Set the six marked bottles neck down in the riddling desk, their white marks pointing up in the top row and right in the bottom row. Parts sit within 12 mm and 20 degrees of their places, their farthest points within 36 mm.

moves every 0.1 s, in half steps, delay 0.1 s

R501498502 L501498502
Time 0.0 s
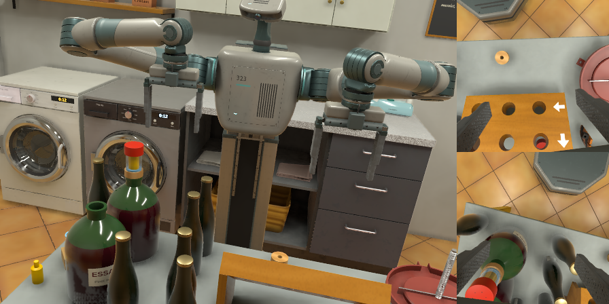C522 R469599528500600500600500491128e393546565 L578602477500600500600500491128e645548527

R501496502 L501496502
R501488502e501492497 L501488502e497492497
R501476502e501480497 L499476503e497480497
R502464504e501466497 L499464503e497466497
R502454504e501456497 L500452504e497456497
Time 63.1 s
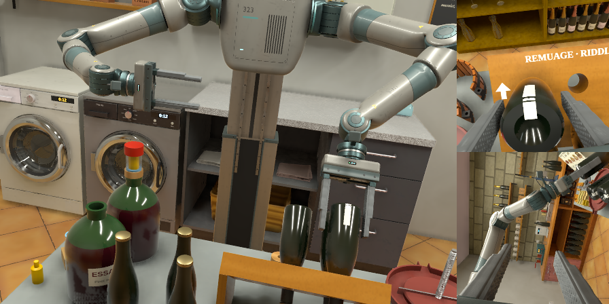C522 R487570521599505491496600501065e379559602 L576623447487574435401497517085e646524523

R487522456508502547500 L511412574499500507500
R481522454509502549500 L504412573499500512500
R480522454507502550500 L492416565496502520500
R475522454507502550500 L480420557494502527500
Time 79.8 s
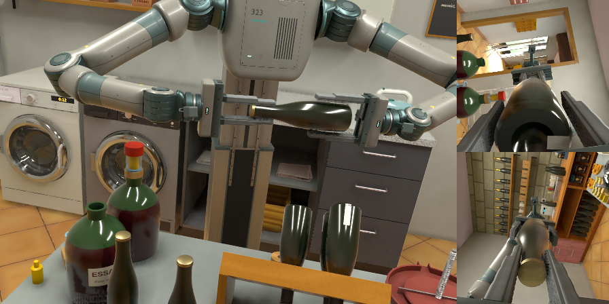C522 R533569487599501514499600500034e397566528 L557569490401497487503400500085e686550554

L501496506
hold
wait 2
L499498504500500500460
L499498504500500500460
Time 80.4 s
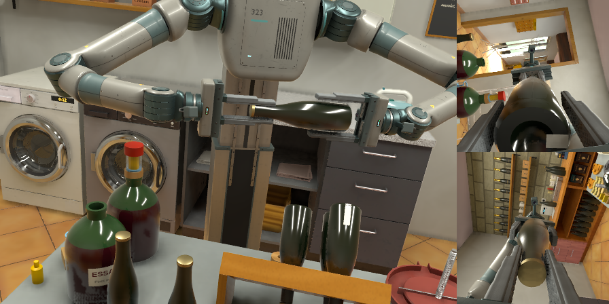C522 R533569487599501514499600500034e397566528 L558569490401497487503400500085e686550555

L499498504500500500460
L499498504500500500490
L501498504498500500490
L501498504498500500490
hold
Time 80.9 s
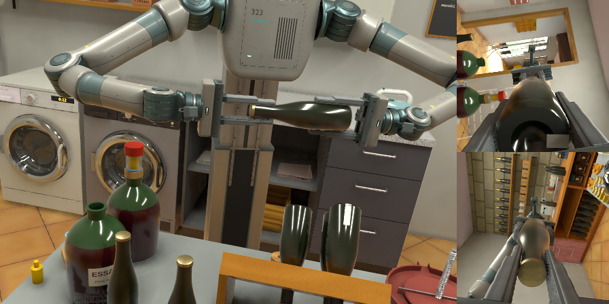C522 R533569487599501514499600500034e397566528 L558569490401497487503400500069e686550555

hold
L498496502
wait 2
L499498504500500500500
R503490506502500487531
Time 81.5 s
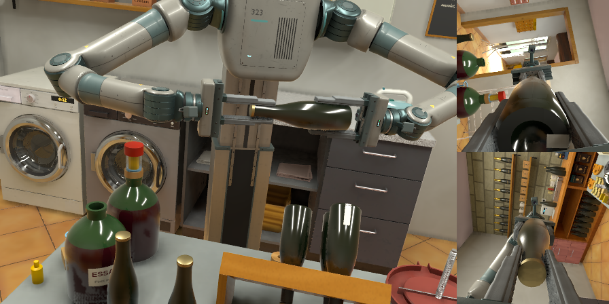C522 R533569487599501514499600500034e397566528 L558569490401497487503400500069e686550554

hold
R501498506
hold
hold
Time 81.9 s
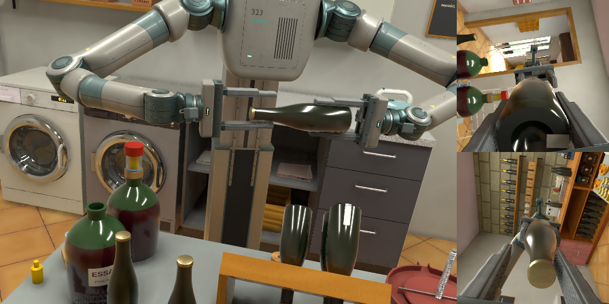C522 R533567487599497514503600500065e398568529 L558570490401499487501400500069e686549554

R490500502
R478500500
R457502496
R437504491500500502500
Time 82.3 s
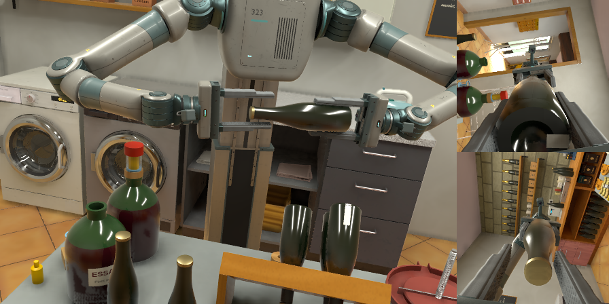C522 R531568487599496514504600501065e398569530 L558570490401498487502400500069e686549554

R421508480499500506500 L498494500502496500500
R416514465499500514500 L497500496504492497500
R425524447498500523500 L496508491509486492500
R441534434498498533500 L495516485512482490500
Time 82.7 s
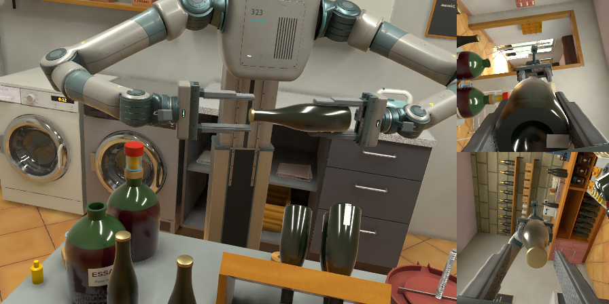C522 R518570482599501513499600500065e392564534 L557571490401501484499400498069e686549554

R459542422497500539500 L494522479518476487500
R470548416496500545500 L493530475521470484500
R478550417495500550500 L493530475523468482500
R479552420495500550500 L494532477523466482500
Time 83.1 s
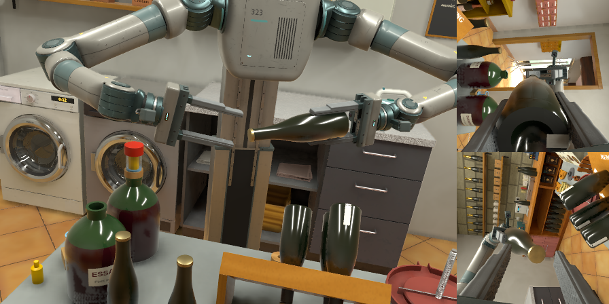C522 R511578469596523514477597499065e393557528 L556577485406514469490402486069e687545554

R480552426493502550500 L494530477523466483500
R481554428493502550500 L496530476524466485500
R481554432493502552500 L496528476524466485500
R480554435493502552500 L498528476524464485500
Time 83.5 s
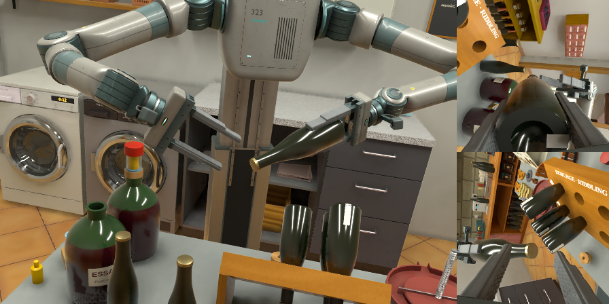C522 R508587455586550513450586496065e398550517 L555584480417531454483407468069e685539548

R480554437493502550500 L498530478522464486500
R479554439491500550500 L498530478522464486500
R477552441491500550500 L498528478522464486500
R475550442491500550500 L496526478522462486500
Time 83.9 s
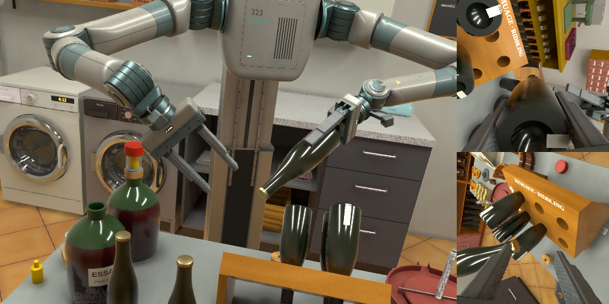C522 R504597444567573510427568493065e406545507 L555591476433548443482415450069e680537539

R473548442491500549500 L496528480520462486500
R473546442491498549500 L496528480518462487500
R469544443491498550500 L498528480518462487500
R469542443491498550500 L498528480517462485500
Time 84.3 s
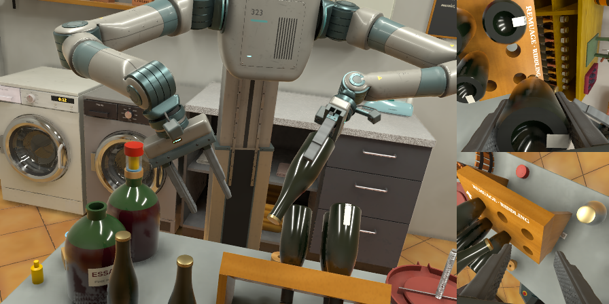C522 R500606433544590507411544490065e416541497 L554597471454562437487425435069e669538527

R465540443491498550500 L500528480516462485500
R463538444490498547500 L500528480513462483500
R464540450492498542500 L498526480510466486500
R470544457492498536500 L496522480508472488500
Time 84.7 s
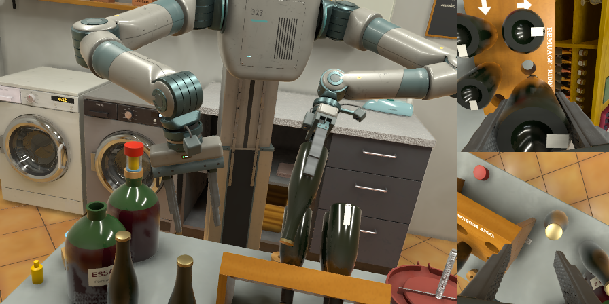C522 R493613422516599503402517487065e429537489 L554604467476573437496434425069e656540515

R476546470495498527500 L497518482505480493500
R485542483495498519500 L500512488501488496500
R493530493 L501504494500494498500
R498520500
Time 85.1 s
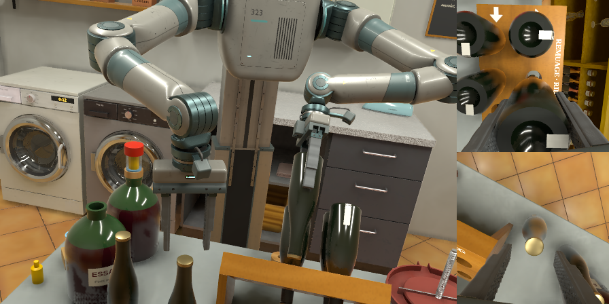C522 R489621417501600500401501486065e438538485 L554609464487577438501437422069e646542510

hold
hold
hold
hold
hold
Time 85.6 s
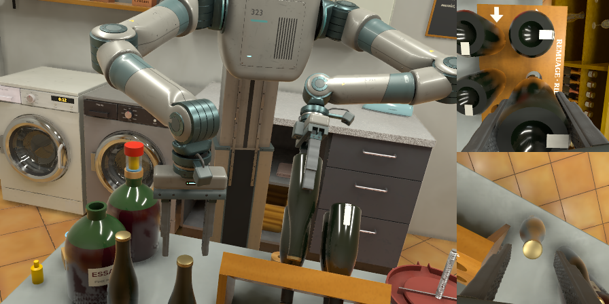C522 R489624416500600500401500486065e439539485 L554609463488577438501438422069e645542509

hold
R503494506
hold
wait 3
R500500502 L500492502
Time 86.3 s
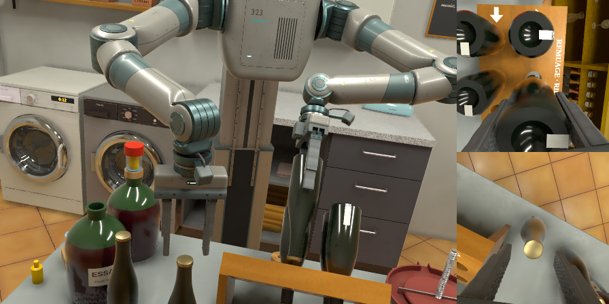C522 R489623417500600500401500486065e439539485 L554609463488577438501438422069e645542509

R500506502 L500494500496500501500
R500518502 L499500496
R500526502 L498506490
R500534502500502500500 L497516482496500501500
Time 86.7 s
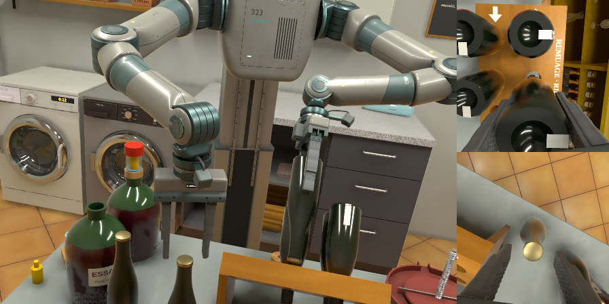C522 R489625416500600500401500486065e440540485 L553610462487577437502437422069e645543509

R500538502 L496526476e487516498
R501540504 L494538469494500501500e486522499
R501536504 L491542465
R501530504 L491544463494500501500
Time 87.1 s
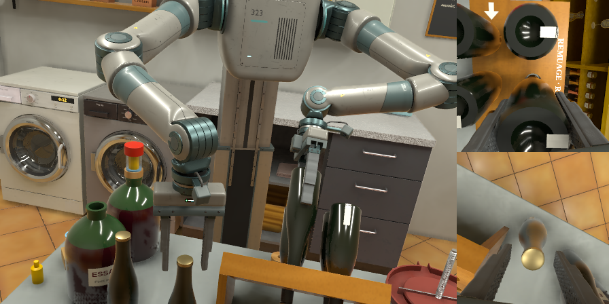C522 R489633416500600500401500486065e442544485 L552617457487576437502436423069e643546509

R501528504 L491542465
R501526506 L494538469494500501500
R501524504 L495528474
R501520504 L497516482
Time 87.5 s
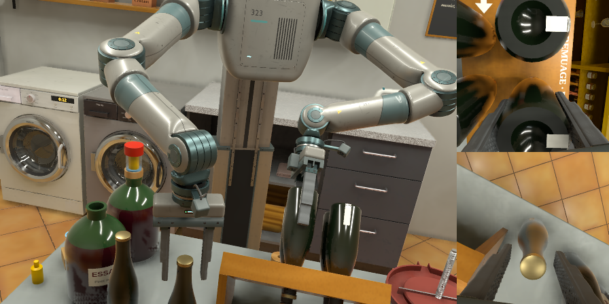C522 R489638416500600500401500486065e443547485 L551626450487575435502435424069e640551509

R501514504 L499506492
R501508506 L497498496
hold
hold
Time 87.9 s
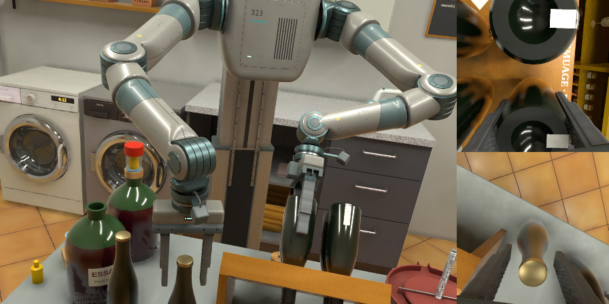C522 R489641416500600500401500486065e445548485 L550629447487575435502435424069e639554510

hold
L501496504500500500500
hold
hold
hold
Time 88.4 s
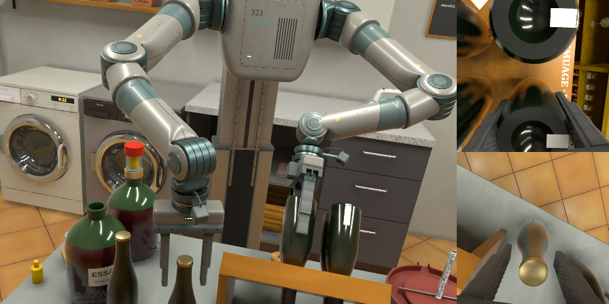C522 R489641416500600500401500486065e445549485 L550629447487575435502434424069e638554509

R500498502 L500498502
hold
hold
hold
R500498502500500500460 L500498502500500500516
